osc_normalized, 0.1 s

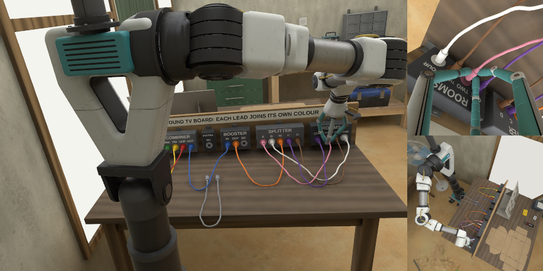R 674 -468 66, 30 11 -95, -36 93 -1, 10, tips 0 -15 199, 9 6 198, -7 6 198. Base. Camera -497 -338 616, 87 29 -40, 27 -96 -11

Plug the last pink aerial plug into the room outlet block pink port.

[0.006, 0.000, 0.002, 0.006, -0.046, -0.002, 1.00, 0.003, 0.013, -0.006, -0.014, -0.010, -0.006, 0.019, -0.016, -0.008, 0.000, 0.000, 0.000]
